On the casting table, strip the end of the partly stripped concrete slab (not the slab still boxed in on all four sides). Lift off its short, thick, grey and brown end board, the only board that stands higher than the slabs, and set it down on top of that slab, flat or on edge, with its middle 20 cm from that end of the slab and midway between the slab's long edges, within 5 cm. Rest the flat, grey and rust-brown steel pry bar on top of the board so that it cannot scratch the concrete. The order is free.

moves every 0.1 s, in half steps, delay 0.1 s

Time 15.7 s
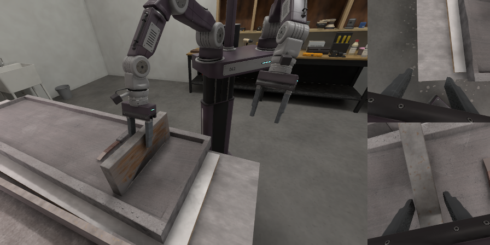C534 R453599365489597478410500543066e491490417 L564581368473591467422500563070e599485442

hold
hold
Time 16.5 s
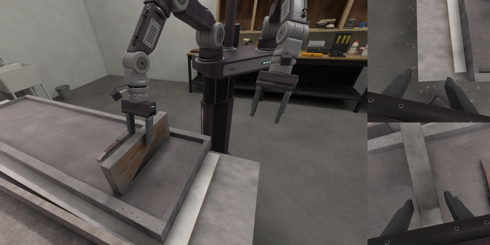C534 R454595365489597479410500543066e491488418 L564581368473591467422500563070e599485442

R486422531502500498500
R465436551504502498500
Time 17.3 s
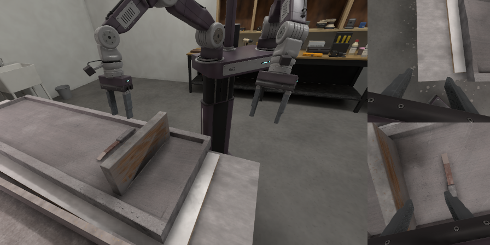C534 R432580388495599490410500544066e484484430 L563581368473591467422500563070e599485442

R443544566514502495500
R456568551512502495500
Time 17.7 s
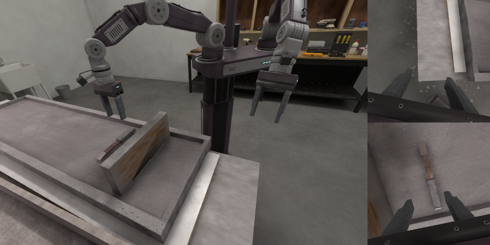C534 R420594401500600499411501545066e472501432 L563581368473591467422500563070e599485442

R498564504
R504540500
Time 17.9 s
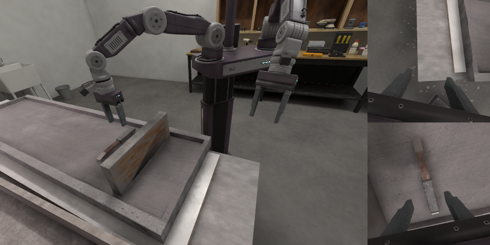C534 R420600401501600500411501545066e471504431 L563581368473591467422500563070e599485442

R504518502 L504498504
hold
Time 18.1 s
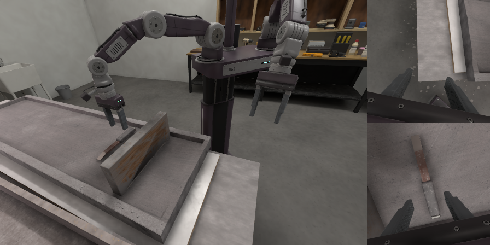C534 R420604401500600501411500545066e470508431 L564581368473591467422500563070e599485442

R502498502
hold
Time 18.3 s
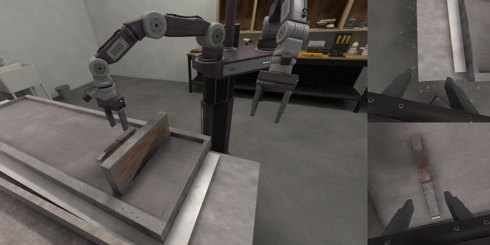C534 R420604401500600500411500545066e470508431 L564581368473591467422500563070e599485442

hold
hold
hold
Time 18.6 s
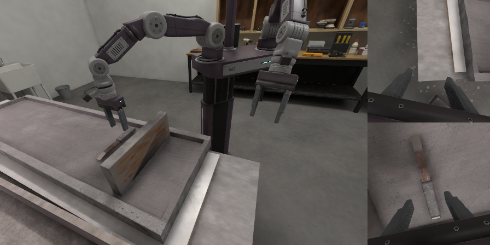C534 R420604401500600500411500545066e470508431 L564581368473591467422500563070e599485442

R502498500
hold
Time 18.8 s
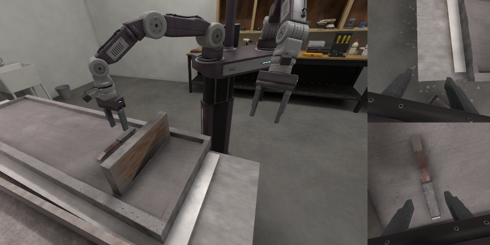C534 R420604401500600500411500545066e470508431 L564581368473591467422500563070e599485442

hold
hold
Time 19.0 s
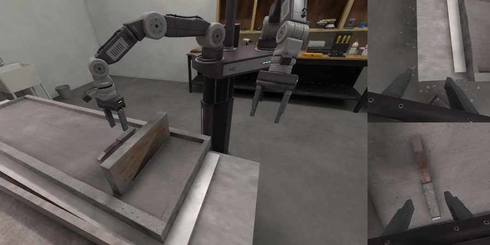C534 R420604401500600500411500545066e470508430 L564581368473591467422500563070e599485442

R502508502
R500520504
R498538504500498500500
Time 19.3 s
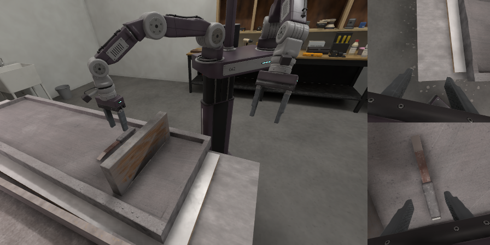C534 R420605401500600500411500545066e470510430 L564581368473591467422500563070e599485442

R496550504498496500500
R498554504
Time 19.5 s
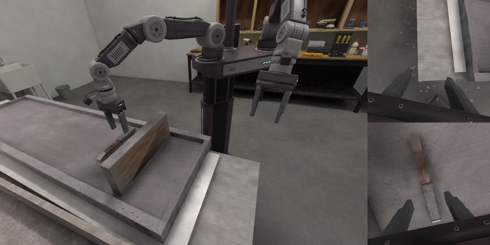C534 R420609401500600500411500545066e469512430 L564581368473591467422500563070e599485442

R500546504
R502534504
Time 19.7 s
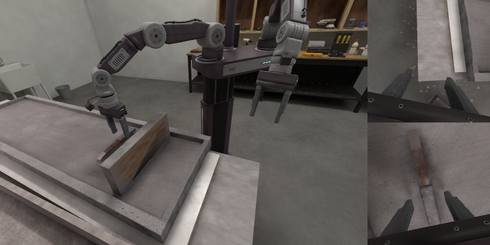C534 R419616401500600500410500544066e468519430 L564581368473591467422500563070e599485442

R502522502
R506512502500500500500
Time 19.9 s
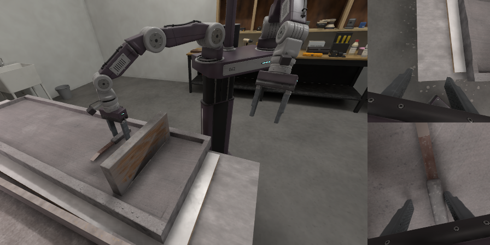C534 R419619401500600500410500544066e468521430 L563581368473591467422500563070e599485442

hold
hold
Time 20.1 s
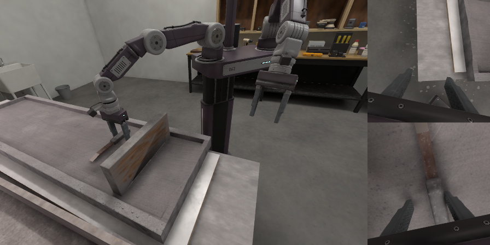C534 R418620401500600500410500544066e468522430 L564581368473591467422500563070e599485442

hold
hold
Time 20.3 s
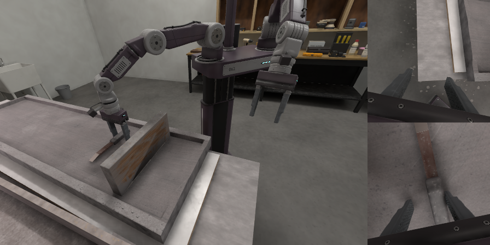C534 R418620401499600500410500544066e468522430 L563581368474591467422500563070e599485442

R500496500496500500500
R492496497492500503500
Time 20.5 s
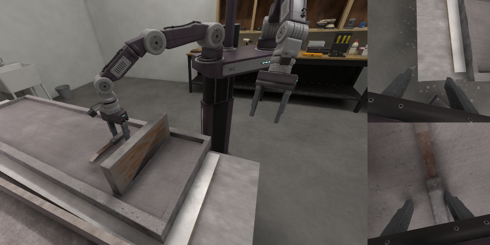C534 R418620401499600500410500544066e468522430 L563581368474591467422500563070e599485442

R481496493484500507500
R475494492481500509500
